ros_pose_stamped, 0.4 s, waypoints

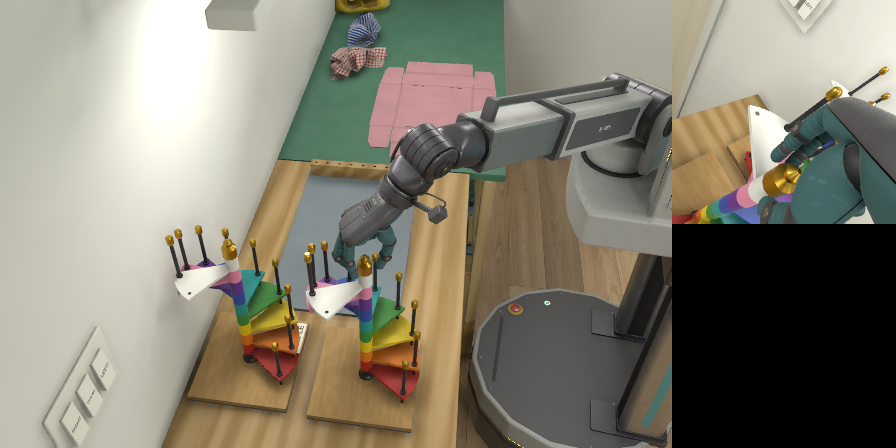R 494 602 1147, -2 0 -100, 86 51 -2, 32, tips 15 24 122, 24 70 123, 7 71 123, -8 29 71, -17 30 62. Base. Camera 290 1380 1966, 23 -71 -67, -96 -27 -4
pose: {position: {x: 0.4939, y: 0.6025, z: 1.1466}, orientation: {x: -0.496, y: -0.868, z: 0.006, w: 0.006}}
gripper: {position: 0.0323}
thumb: {thumb_x: 0.0149, thumb_y: 0.0235, thumb_z: 0.1218}
index: {index_x: 0.0241, index_y: 0.0704, index_z: 0.1230}
middle: {middle_x: 0.0066, middle_y: 0.0712, middle_z: 0.1227}
ring: {ring_x: -0.0081, ring_y: 0.0291, ring_z: 0.0708}
little: {little_x: -0.0172, little_y: 0.0303, little_z: 0.0623}
base: {forward: 0.0000, left: 0.0000, turn_left: 0.000}

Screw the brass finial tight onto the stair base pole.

pose: {position: {x: 0.4933, y: 0.6024, z: 1.1470}, orientation: {x: -0.048, y: -0.999, z: 0.002, w: 0.006}}
gripper: {position: 0.0303}
thumb: {thumb_x: 0.0149, thumb_y: 0.0246, thumb_z: 0.1218}
index: {index_x: 0.0240, index_y: 0.0703, index_z: 0.1230}
middle: {middle_x: 0.0066, middle_y: 0.0708, middle_z: 0.1230}
ring: {ring_x: -0.0086, ring_y: 0.0311, ring_z: 0.0766}
little: {little_x: -0.0182, little_y: 0.0324, little_z: 0.0700}
base: {forward: 0.0000, left: 0.0001, turn_left: 0.000}
